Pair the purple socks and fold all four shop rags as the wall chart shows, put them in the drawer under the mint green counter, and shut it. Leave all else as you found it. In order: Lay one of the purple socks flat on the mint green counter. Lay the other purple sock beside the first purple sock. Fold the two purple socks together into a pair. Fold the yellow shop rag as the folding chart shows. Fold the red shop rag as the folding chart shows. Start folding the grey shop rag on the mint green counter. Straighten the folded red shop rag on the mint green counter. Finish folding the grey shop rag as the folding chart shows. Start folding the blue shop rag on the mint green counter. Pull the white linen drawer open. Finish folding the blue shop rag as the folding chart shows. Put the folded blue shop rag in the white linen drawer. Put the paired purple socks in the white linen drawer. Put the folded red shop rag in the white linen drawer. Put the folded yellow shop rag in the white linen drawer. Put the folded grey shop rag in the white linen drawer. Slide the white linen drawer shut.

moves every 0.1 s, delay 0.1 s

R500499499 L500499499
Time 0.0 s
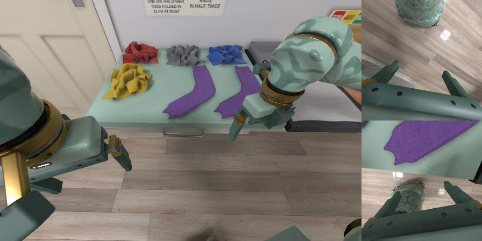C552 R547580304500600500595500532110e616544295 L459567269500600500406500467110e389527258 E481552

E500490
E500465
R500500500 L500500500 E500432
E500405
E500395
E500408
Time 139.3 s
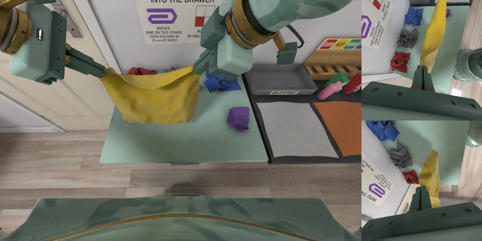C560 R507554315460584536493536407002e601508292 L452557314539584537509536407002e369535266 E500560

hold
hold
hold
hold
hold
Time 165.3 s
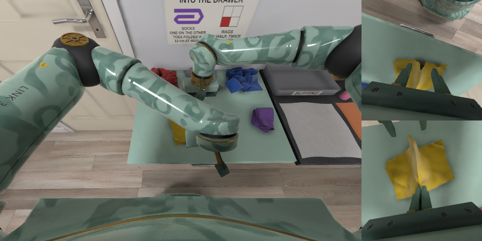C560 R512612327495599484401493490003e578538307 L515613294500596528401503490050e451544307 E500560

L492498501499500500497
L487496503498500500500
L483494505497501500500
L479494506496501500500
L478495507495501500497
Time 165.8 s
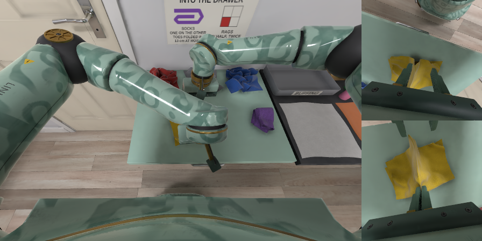C560 R512612327495599484401493490003e578538307 L509612296500597524400502491047e444543308 E500560

L479496508495500500500
L481496508495500501500
L484499509496501501500
L485501511496501500497
L486504513496501500500
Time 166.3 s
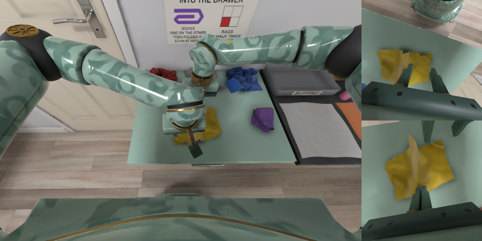C560 R512612327495599484401493490003e578538307 L499610300500599516400501492041e431541308 E500560

L486505516496501500500
L487507519496501500500
L487507520495500500497
L488508520495500500500
L489508520496501500500
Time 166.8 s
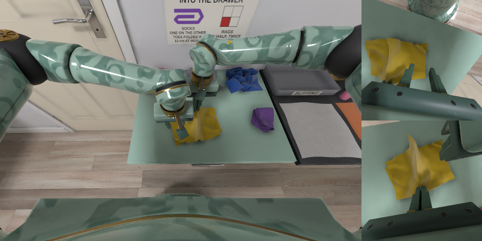C560 R512612327495599484401493490003e578538307 L492614309500600507400501493038e422542306 E500560

L490508519497501500500
L491508518497501500497
L492507516497501500500
L493506513
L494505511499499500500
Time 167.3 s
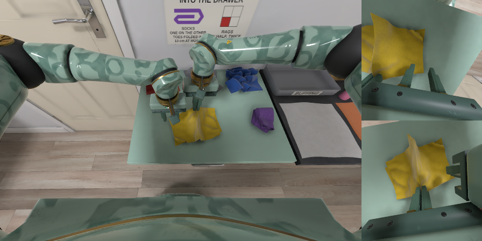C560 R513612327496598483400494492003e578538307 L487618318500600502400500496035e418544305 E500560

R500498497 L495504509498498500500
L496503507
hold
hold
hold
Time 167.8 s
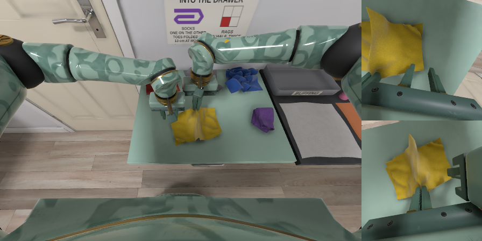C560 R513612328496598482400495494003e576538307 L487619320500600504400500499035e418544305 E500560

R500498496502496504500 L496502501
R500498496502496506500 L495503499496495499500
R501499496502497509500 L494503497497495497500
R502500497501497511500 L494503496499495496500
R503500500500500513500 L497502492500497496500
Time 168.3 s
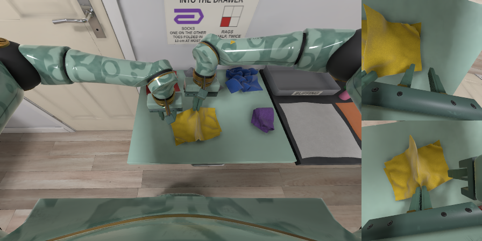C560 R513612327489598483401487491003e580539307 L485620320502600504400502497035e416545304 E500560

R503501501498501513500 L498501491502499497500
R503501501498501513500 L498500493
R502501501498501513500 L498500495501500498500
R502501500498501513500 L499500497
R502501500498501511500
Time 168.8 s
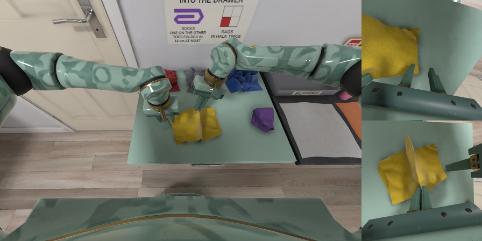C560 R514612328467592481407465493003e591546302 L484620317507600507400507496035e411546303 E500560

R502500500499501508500
R501500500499501505500
R500500500499500503500
hold
hold
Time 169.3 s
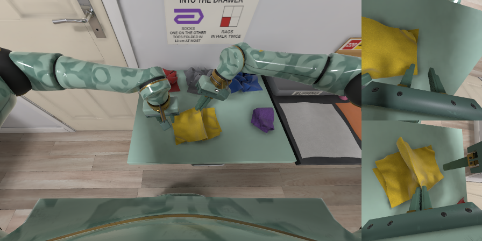C560 R515613328457588479411455495003e596550299 L484620317507600507400507495035e411547302 E500560

hold
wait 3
L501501503499500500500
L504502507498500501500
L506503511497500501500
L508504513496500501500
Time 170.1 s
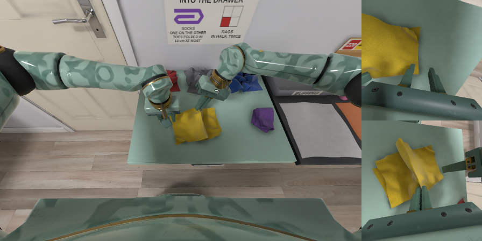C560 R515613328457588479411455495003e596550299 L485621319506600505400506495035e412547303 E500560

L507506512496500502500
L506508510
L504510506499500502500
L502512502500500503500
L501512500
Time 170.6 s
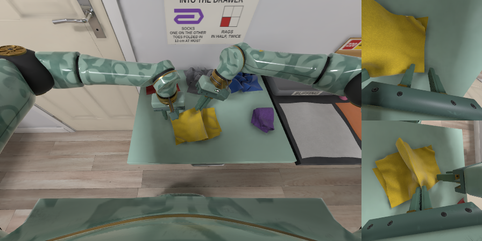C560 R515613328457588479411455495003e595550299 L488625324503600500400503495035e419548305 E500560

L501510500500500502500
L500506500
hold
hold
hold
L500501500500500500492
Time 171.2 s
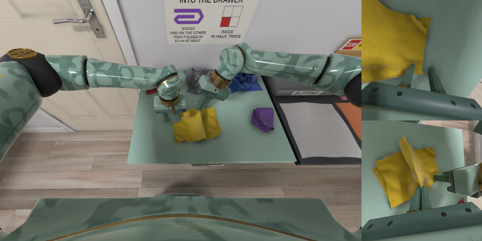C560 R515613328457588479411455495003e595550299 L488629324500600500400500495035e422550305 E500560

hold
hold
hold
L499501499500500501493
hold
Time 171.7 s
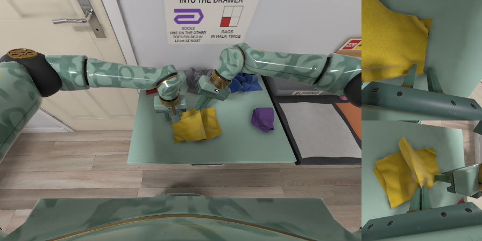C560 R515613328457588479411455495003e595550299 L488629324501600500400501495021e422550305 E500560

hold
hold
L499501499500500500490
L499501499500500500490
L499501499500499500503
hold
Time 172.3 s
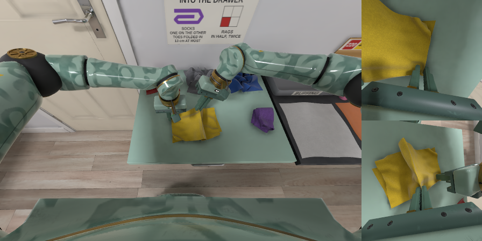C560 R514613328457588479411455495003e595550299 L488629324501600500400501495011e422550305 E500560

L499501499500500501493
hold
L499501500500500501504
L499501500500500500500
L500501499500500500495
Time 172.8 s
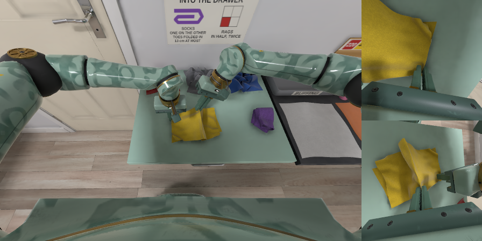C560 R515613328457588479411455495003e595550299 L488629324500600500400500495008e422550305 E500560

hold
hold
hold
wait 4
R500503500501500499500 L499500500500500498500
R500507500501500498500 L498498500500500497500
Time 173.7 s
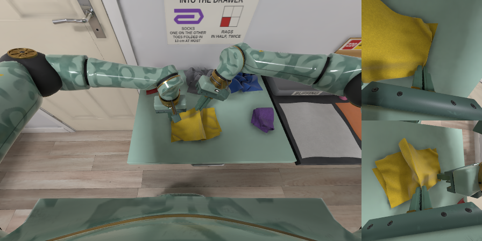C560 R515613328457588479411455495003e595550299 L488629324500600500400500495002e422550305 E500560

R500513500502500497500 L497495500500500494500
R500516500502500496500 L496492500500500493500
R500515500502500496500 L496492500500500492500e480505493
R500512500502500497510 L496493501500500493500
R501508500501500499509 L496495501500500494500
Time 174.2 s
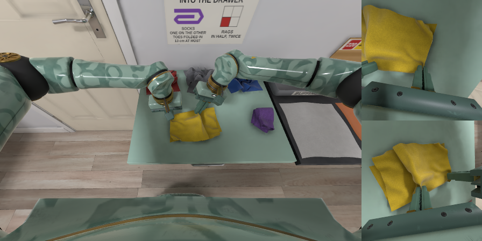C560 R515620329462591482408461494003e593552300 L487626324511599500401511495002e415551303 E500560

R501503500501500500515 L497497501500500495500
R501500500 L497498501500500496500
R501499499500500499512 L496498500500500497500
R503496500500500498500 L496498500500500497500
R504491501502500497500 L495498501500500497500
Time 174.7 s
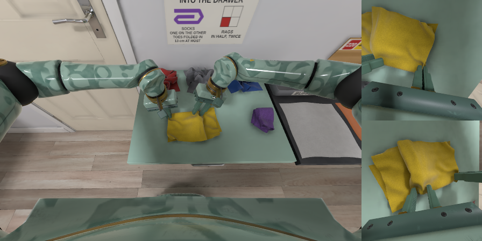C560 R515621329464591482408462493026e593552300 L485625325519598500402519495002e409552301 E500560

R506485501503500495500 L494498501500500496500
R507482501504500494504 L492498502501500496500
R508483502504500492500 L489498502501500496500
R509487502504500492500 L487499502500500496500
R511493502504500491500 L487499502500500496500
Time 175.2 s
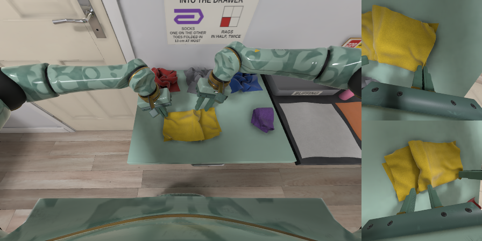C560 R519614330473596488404472491030e594545301 L480624326525597501403525495002e403553298 E500560

R514498502504500491500 L486499502500500496500
R517500502504500490500 L486498502500500496500
R520501503504501489503 L486498502500500496500
R520501503504501489500 L488499502500500496500
R518501503504501490500 L489499501500500497500
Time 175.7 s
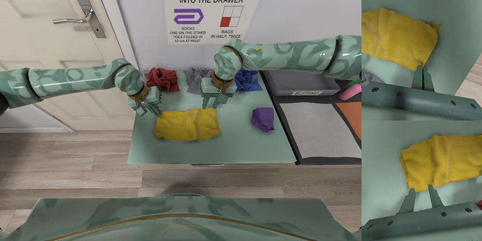C560 R527613331490599496401490491033e594539301 L473624327532595501405532495002e395554293 E500560

R514501502503500493500 L492499501
R510500501502500495500 L496499500500500499500
R506500500 L498500500
hold
hold
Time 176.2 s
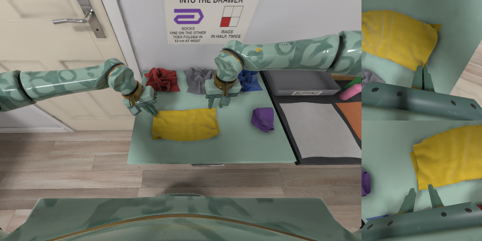C560 R533614332500600500400500491033e594536301 L470624327534594500406534495002e392554290 E500560

L500499500
hold
hold
hold
L500499500
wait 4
R500502501
R501506503501501500500
R501510504
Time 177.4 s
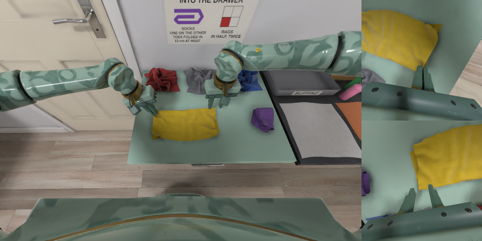C560 R533615332500600500400500491033e593537302 L470623328534594500406534495002e392554290 E500560

R501513505500501500500
R501514504
R501514504500501500500
R501515502e496505502
R500515500e496506502
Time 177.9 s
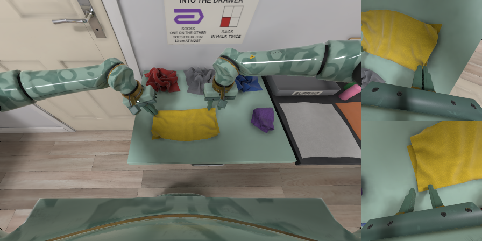C560 R533622335500600500400500493033e592541302 L470623328534594500406534495002e392554290 E500560

R500512500
R500509499
R500505499
R500502499
hold
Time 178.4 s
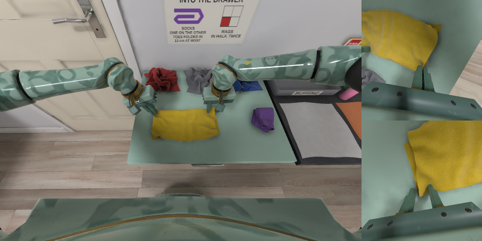C560 R533626335500600500400500493033e591543303 L470623328534594500406534495002e392554290 E500560

hold
R500502499500500500494
hold
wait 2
R501502499500500499490
R501502499500500499490
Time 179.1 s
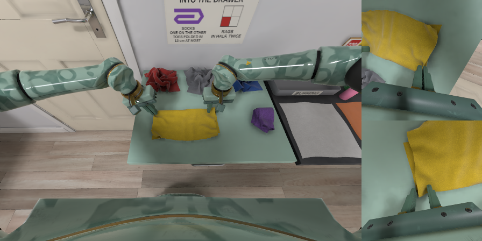C560 R533626335499600500400499493027e591543302 L470623328534594500406534495002e392554290 E500560

R501502499500500499503
hold
R501502499500500500490
R501502499499500500490
hold
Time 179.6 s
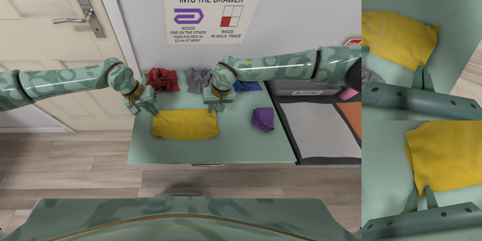C560 R533626335499600500400499493011e591543302 L470623328534594500406534495002e392554290 E500560

R501502499500500499503
hold
R501502499500500499493
hold
hold
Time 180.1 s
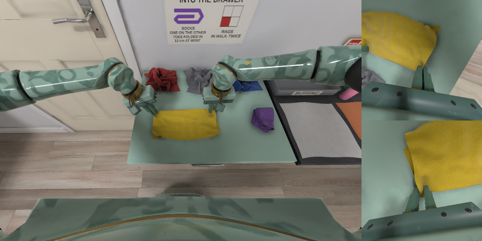C560 R533626335500600500400500493009e590543303 L470623328534594500406534495002e392554290 E500560

R502502499500500500504
R502502499500500500495
hold
R501502499
hold
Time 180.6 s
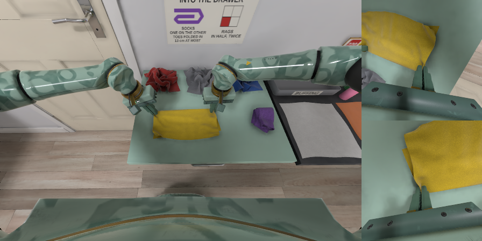C560 R533626335499600500400499493002e591543302 L470623328534594500406534495002e392554290 E500560

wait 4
R501498498500500501500 L500497500
R500493497500500502500 L500494500
R500486496500500504500 L500489499500500499500
R499479495500500507500 L501486499
R499475495499500508500 L501483499500500499500
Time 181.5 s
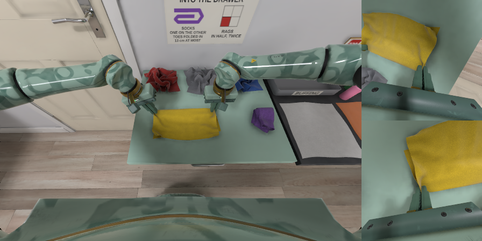C560 R533622334495600500400495493002e593542301 L470620327535594500407535495002e391553290 E500560

R499473495499500509500 L502482499500500499500
R498473496500500509500 L501481499500500498500
R498473497500500509500 L501481500500500498500
R499475498499500508500 L501481500500501498500
R500476500499500508500 L501480501500501498500
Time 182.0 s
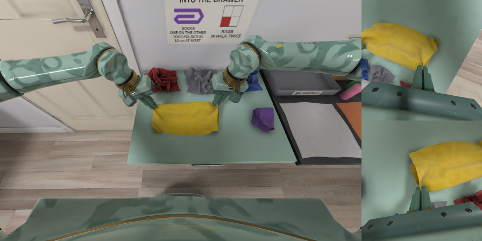C560 R532608332480598500402480493002e602538296 L471611328537593501407537495002e390549290 E500560

R500476501500500509500 L500477502500501497500
R500475500500500509500 L500475503501501497500
R500474500500500509500 L500474503501501497500
R500474501500500508500 L500473505500501497500
R500475502500499508500 L500474505500501496500
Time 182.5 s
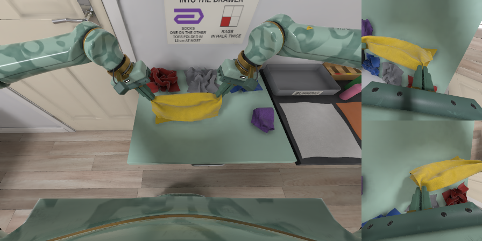C560 R532596332465594500407465493002e609536292 L471598329542591501409542497002e388544289 E500560

R500477502500499507500 L500476505
R500480501500500507500 L500479504501501497500
R500483500500500506500 L500481503
R500488500500499504500 L500486503500501498500
R500492500500500502500 L500491502
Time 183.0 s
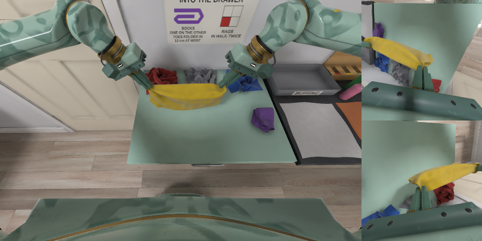C560 R532585333454589500411455492002e613534288 L471587332546589501411546498002e387540289 E500560

L500496501500500499500
R499498500500500501500
hold
hold
hold
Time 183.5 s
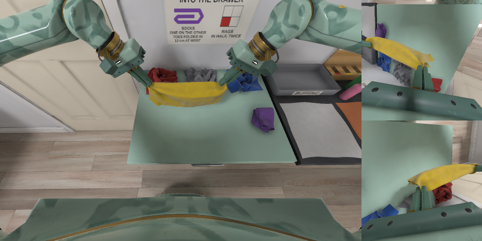C560 R532584333453588499412453492002e613534288 L471586332547588501412547498002e387539289 E500560

hold
hold
hold
hold
hold
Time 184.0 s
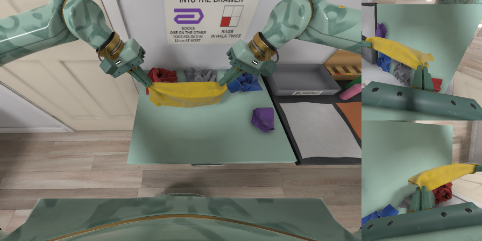C560 R532584333453588499412453492002e613534288 L471586332547588501412547498002e387539289 E500560

hold
hold
hold
hold
hold
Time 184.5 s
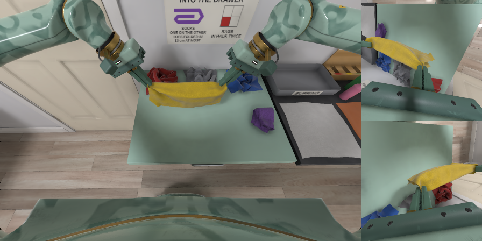C560 R532584333453588499412453492002e613534288 L471586332547588501412547498002e387539289 E500560

hold
hold
R501500497498499500500 L500500497498501501500
R501500494495499499500 L500500494495501501500
R500501490491498497500 L500501490491501503500
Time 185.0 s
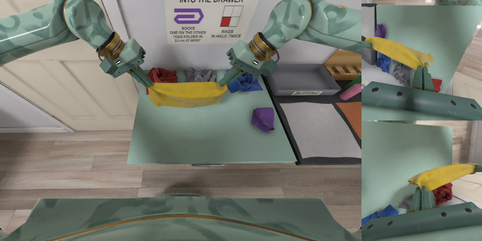C560 R532584332453588497412453492002e613534288 L471586332546589499411546498002e387539289 E500560

R500502486488498496500 L500502486488502504500
R500503483485497496500 L500502483485503505500
R501503481483497495500 L501503481483503506500
R501503480482496494500 L501504480482503507500
R500504480482496494500 L500504480482503507500
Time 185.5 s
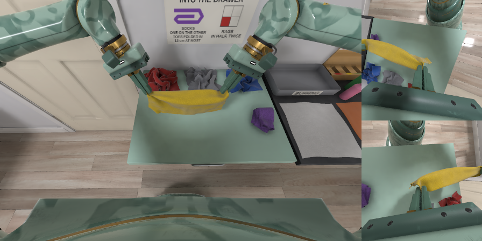C560 R532585325461588474409459499002e609533292 L471588324539589475408537491002e392538293 E500560

R500505482483497495500 L500504482483502507500
R500505484485498495500e487498509 L500505485484502506500
R501505488488498496500 L500506488487502505500
R500505492492498496500 L500506492491501504500
R500508495495499497500 L500507496495500504500
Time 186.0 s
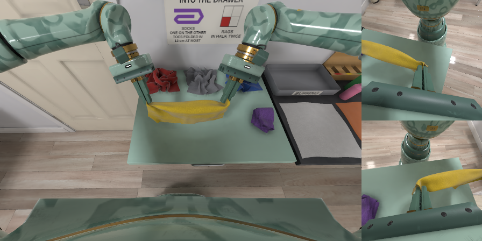C560 R533588317470581449406467504002e602533297 L471590316528582450404524486002e399538298 E500560

R500509499497500497500 L500509499497499503500
R500511501498501498500 L500511501498499503500
R500512502498501498500 L500512502498499502500
R501514502499501498500 L500513503499499502500
R500515503499501498500 L500515503
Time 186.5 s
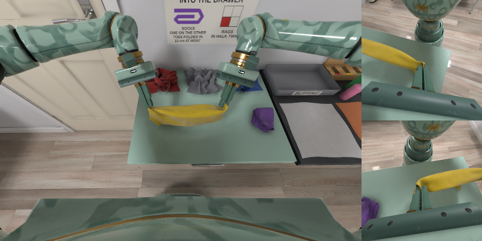C560 R533594317473579445404472506002e598535299 L471596316525580446403519483002e403540300 E500560

R500515504 L500515504500500501500
R500515504500500498500 L500515505500500501500
R500516506501500498500 L501516507
R500517509502500498500 L500517510502499500500
R500518514504500499500 L500519514504499500500
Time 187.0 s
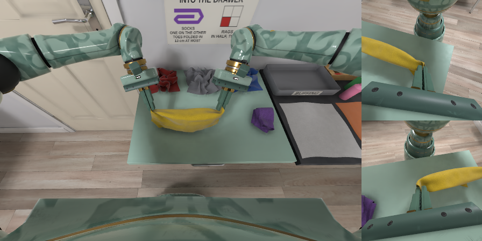C560 R532602320476580445403475506002e595539301 L471604319524580445403517483002e406544301 E500560

R500519517505500499500 L500520517505499501500
R500519518505501498500 L500519518505499501500
R500517516505501498500 L500516517505499500500
R500513512505500499500 L500512513505499500500
R500508509 L500508509
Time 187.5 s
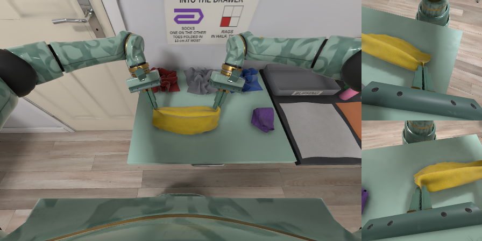C560 R532612328477584451403476505002e589543303 L471614328524584452403518483002e411547302 E500560

L500504504502500500500
R500501501501501499500
hold
hold
hold
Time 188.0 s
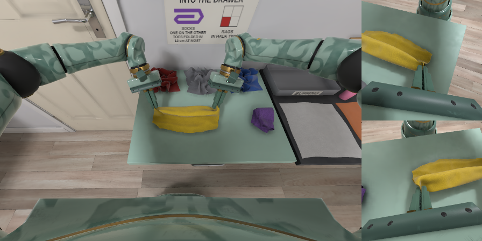C560 R532613330478586453403477505002e588544303 L471616330524586454403518483002e412548303 E500560

R500492499 L500492498
R500484497499500500500 L500484496499500500500
R500473494 L500473493
R500466491498500500500 L500465490498500500500
R500460489 L500460488
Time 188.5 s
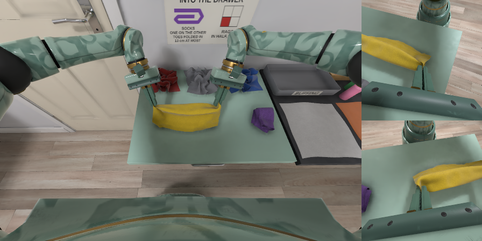C560 R532606329478585453403477505002e590540303 L471608328524585454403518483002e410545302 E500560

R500460487498500500500 L500461486498501500500
R500466485498500500500 L500467485498501500500
R500475484 L500475484
R500485481498499500500 L500484481498500500500
R500491478 L499491477
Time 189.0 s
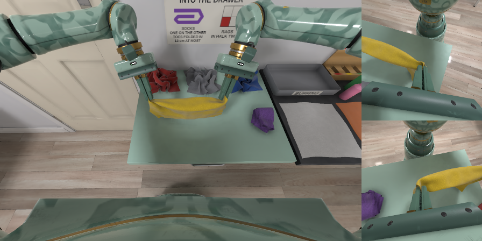C560 R532589322478584451403477505002e596531300 L471592321524584452403518483002e404537301 E500560

R500494471498500500500 L500494470498500500500
R500494465 L500495465
R500495460 L500496460
R500495457499500501500 L499496457499501501500
R500496456 L499497456498501501500
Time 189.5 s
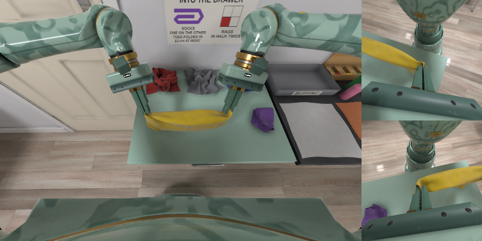C560 R533586305478584450403477505002e604531295 L472589304524583451403518483002e396538296 E500560

R501497457498500500500 L500497457
R500497460e513500489 L500497460
R500497464498500500500e510500491 L500498464499500500500
R500498470e509501492 L500499469498500500500
R500500476 L500501475
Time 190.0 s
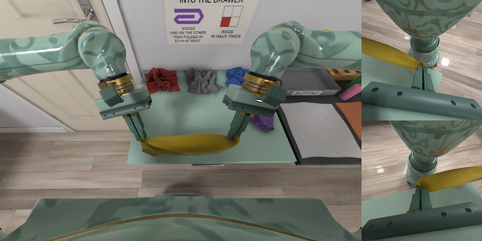C560 R533585284478583448403477505002e612532289 L472587283524583449403517483002e390540292 E500560

R500504481498499500500 L500505482
R500511485 L500511486498500500500
R500519487498500500500 L500519489
R500526489 L500526489498500500500
R501530490499500500500 L500530490
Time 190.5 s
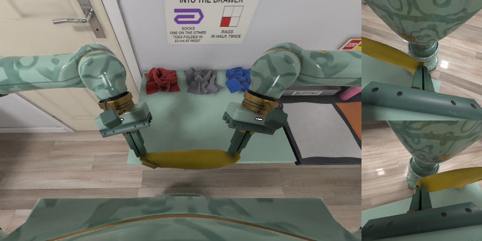C560 R533591276478581446403477505002e614536287 L472593275524581447403517483002e388544290 E500560

R501531491499500500500 L500530492499500500500
R500527493499500500500 L500527495499500500500
R500521496 L500522497
R500516500 L500516500
R500511503 L500511504
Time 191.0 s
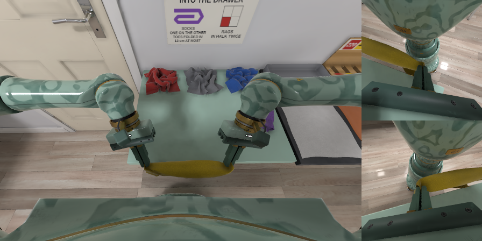C560 R533605272478580444403477506002e613543287 L472607272524580445403517483002e389552288 E500560

R500508507 L500508507
R500507511 L500506510
R500506515501500500500 L500505515501500500500
R500505517 L500505518
R500505519 L500505520
